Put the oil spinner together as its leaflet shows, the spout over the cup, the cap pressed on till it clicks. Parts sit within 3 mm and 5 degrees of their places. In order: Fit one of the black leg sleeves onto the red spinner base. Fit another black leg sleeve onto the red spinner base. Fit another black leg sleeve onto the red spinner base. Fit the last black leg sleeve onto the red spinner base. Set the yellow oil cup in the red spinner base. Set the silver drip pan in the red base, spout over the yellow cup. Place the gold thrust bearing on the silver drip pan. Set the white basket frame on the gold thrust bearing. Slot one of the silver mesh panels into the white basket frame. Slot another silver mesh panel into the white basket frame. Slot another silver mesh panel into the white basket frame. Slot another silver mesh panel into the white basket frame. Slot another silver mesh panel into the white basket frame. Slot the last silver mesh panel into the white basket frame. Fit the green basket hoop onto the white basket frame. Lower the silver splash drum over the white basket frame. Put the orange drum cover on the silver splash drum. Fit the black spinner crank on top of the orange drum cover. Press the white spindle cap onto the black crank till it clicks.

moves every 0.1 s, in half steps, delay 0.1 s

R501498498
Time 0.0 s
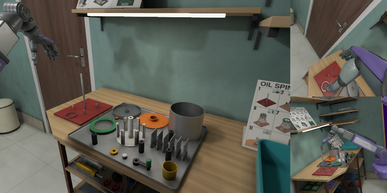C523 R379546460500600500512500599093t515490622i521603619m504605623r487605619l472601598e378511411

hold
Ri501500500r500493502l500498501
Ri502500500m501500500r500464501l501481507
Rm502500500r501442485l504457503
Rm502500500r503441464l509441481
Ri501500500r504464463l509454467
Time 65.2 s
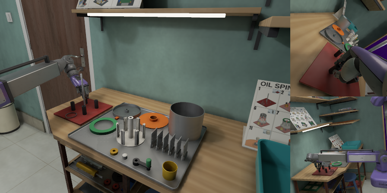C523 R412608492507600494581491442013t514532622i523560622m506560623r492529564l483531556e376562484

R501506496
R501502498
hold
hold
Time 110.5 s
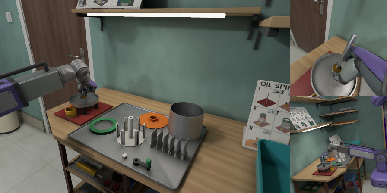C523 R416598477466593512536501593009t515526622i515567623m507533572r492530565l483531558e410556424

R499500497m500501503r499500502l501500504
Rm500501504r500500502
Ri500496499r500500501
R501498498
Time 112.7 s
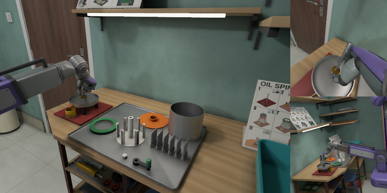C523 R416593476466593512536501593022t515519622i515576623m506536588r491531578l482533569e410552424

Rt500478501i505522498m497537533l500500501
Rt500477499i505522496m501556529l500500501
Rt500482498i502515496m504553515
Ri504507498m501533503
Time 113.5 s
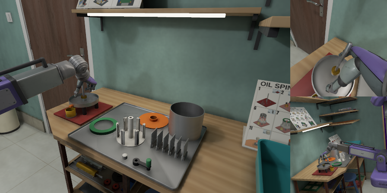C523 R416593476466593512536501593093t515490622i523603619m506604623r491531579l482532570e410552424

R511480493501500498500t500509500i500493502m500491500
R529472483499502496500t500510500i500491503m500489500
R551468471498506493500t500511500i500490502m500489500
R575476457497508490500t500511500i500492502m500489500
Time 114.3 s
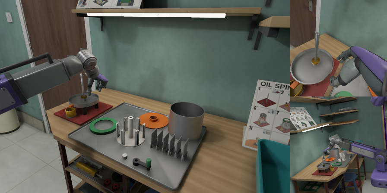C523 R439587461477597510542500591050t515514622i524581623m506577623r491531579l482532570e424545413

R587492412493506485500t500505500i500495500m500495500
R583490409492506487500t500507500i500495500
R583490409492506487500t500497500i500499500m500499500r500500499
R585488411494506487500t500501499i500495500m500497499r500499497l501500499
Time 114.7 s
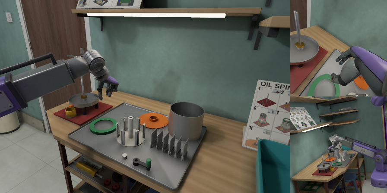C523 R459585441487599507546500589041t515518622i524574623m506573623r491531579l482532570e434543400

R585486411494506487500t500501500i500498500m500499500r500500499l500500501
R581484414494506487500t500505500i500498500l500500501
R581484414494506487500t500505500
R575488421493504489500t500504499i500498500m500498500r500500499l501500500
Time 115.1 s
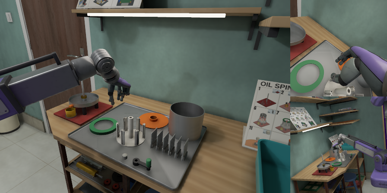C523 R474583426494600504549499587035t515522622i524571623m506572623r491531578l482532570e444540388

R567494430493504491500t500501500i501500500m500499500
R552506444494502492500t500501500i500501500m500501500l500500501
R538518458i500501500m500501500
R522522474499502497500
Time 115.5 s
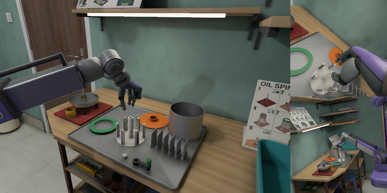C523 R486584414499600501551500586033t516524622i524572623m506572623r491531578l482532571e452540379

R510518489499502497500
hold
R500502500l501501500
hold
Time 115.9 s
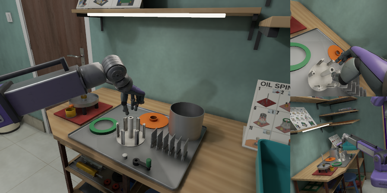C523 R486586413500600500551500586033t516524622i524572623m506572623r491531578l482532570e453542379

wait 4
R498498499
hold
hold
R498508499
R498516499
R498530499
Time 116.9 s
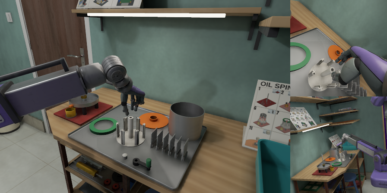C523 R486588413500600500551500586033t516524622i524572623m506572623r491531578l482532570e452544379

R498536499
R498538499
R498534499
R501526498
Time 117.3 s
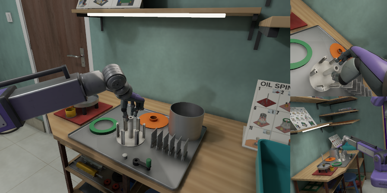C523 R486595413500600500551500586033t516524622i524572623m506572623r491531578l482532570e452550379

R501514498
hold
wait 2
Rt499503500i500496500m500497500
Rt499505500i500494500m500495500
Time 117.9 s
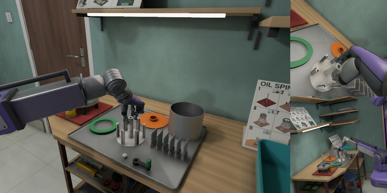C523 R486597413500600500551500586031t515524622i524571623m506571623r491531578l482532570e452552378

Ri500494500m500495500
Rt500504500i500494500m500495500
Rt500504500i500494499m500495500
Rt500504500i500495499m500495500
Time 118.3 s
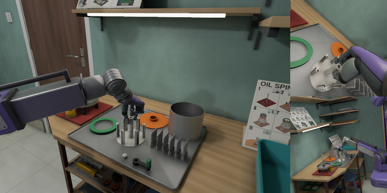C523 R486597413500600500551500586019t515530622i524562623m506564623r491531578l482532570e452552378

Rt500501500i500496499m500495500
Rt500499500i500502501m500497500
Rt501509497i499499500m500497498l501500500
Rt502518493i498494498m500493496r500499496l501499497
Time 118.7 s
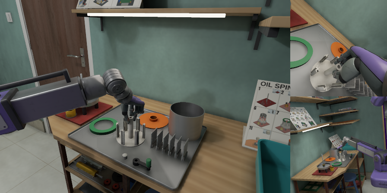C523 R486597413500600500551500586017t515530622i524562623m506561623r491531578l482532570e452552379

Rt502517494l502499496
Ri499493498m499492497r500499496l502499496
R498496499r500499496l502499496
R498492499r500499496l501499496
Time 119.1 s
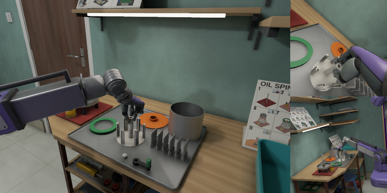C523 R486597413500600500551500586014t515532621i524562622m506561623r492530574l483531565e452552378

R498480499r500499496l501499496
R500468500r500499496l501500497
R500462500r500499496l501500497
R500466500t501515495i499492498m500492496r500499496
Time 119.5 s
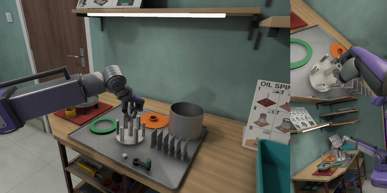C523 R486593414500600500551500586014t515533621i524562622m506561623r492529569l484530560e452548379

R498478499t501517494i499491498m500490496r500499496l500501498
R499488497t501519493i498490498r500500496
Rt501521492i498490497m500489495l500501499
Rr500500497
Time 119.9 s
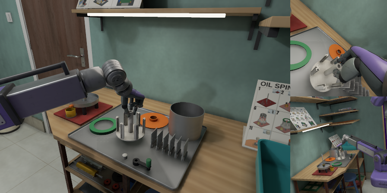C523 R486590413500600500551500586014t515533621i523561623m507561623r492529566l483531557e452546379

Rt502520492r500500497
R498496499
R497490501
R494478504
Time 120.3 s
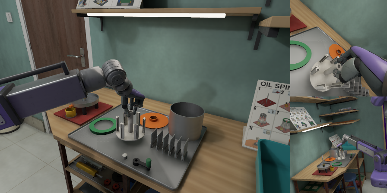C523 R486589413500600500551500586014t515533621i524561622m507561623r492528564l483531557e452545379

R483460513
R470446523
R454436539
R443432552
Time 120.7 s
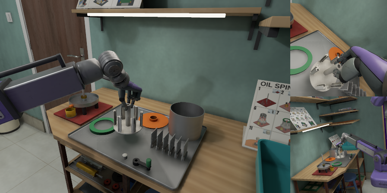C523 R481580418500600500552500586014t515533621i524561622m507561623r492528564l483531557e448537382

R434432561
R429436562
R429436564502500501500
R426434565
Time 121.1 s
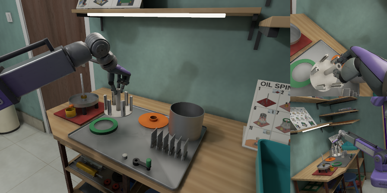C523 R468568430501600500552500586014t515533621i524561622m507561623r492528564l483531557e436527393

R428434566
R428434566
R429436562502500501500
R429434564
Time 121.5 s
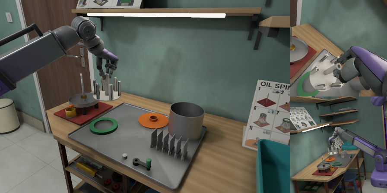C523 R454555444500600501552499586014t515533621i524561622m507561623r492528564l483531557e424516404

R429436564
R426438565502498501500
R424444564
R422446566502496501500
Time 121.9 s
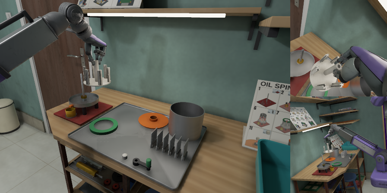C523 R437542458501600501551499586014t515533621i524561622m507561623r492528564l483531557e413506415

R422456566502496501500
R420462563502496501500
R427478557502496501500
R433490551502496501500
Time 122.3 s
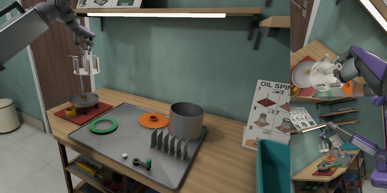C523 R422536471501600502549498587014t515533621i524561622m507561623r492528564l483531557e400500426

R448506539502496501500
R463516527
R480520514500498500500
R490516505
